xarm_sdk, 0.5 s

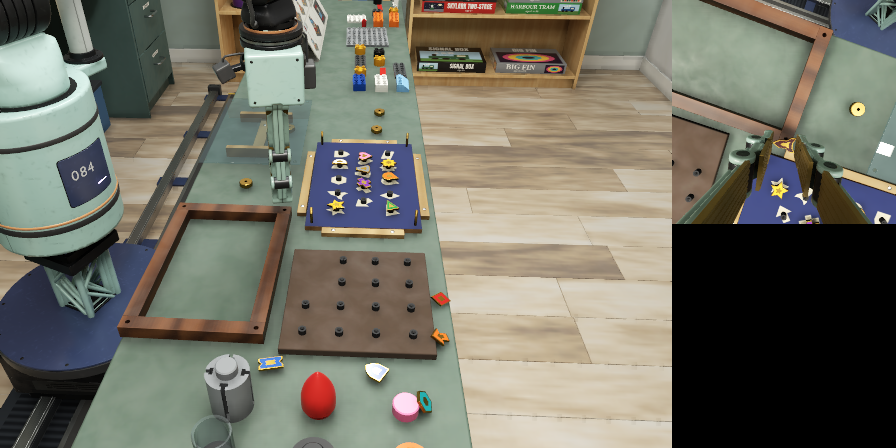R 662 -51 79, 0 0 -100, -54 84 0, 32. Base. Camera 1082 -745 589, -33 73 -60, 91 42 0
arm.set_servo_cartesian([662.0, -51.0, 78.9, -180.0, -0.2, -147.2])
arm.set_gripper_position(155)
base.move(0.0, 0.0, 0.0)

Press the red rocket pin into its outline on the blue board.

arm.set_servo_cartesian([676.8, -24.6, 82.9, -180.0, -0.1, -173.8])
arm.set_gripper_position(0)
base.move(0.1, -0.1, 0.0)
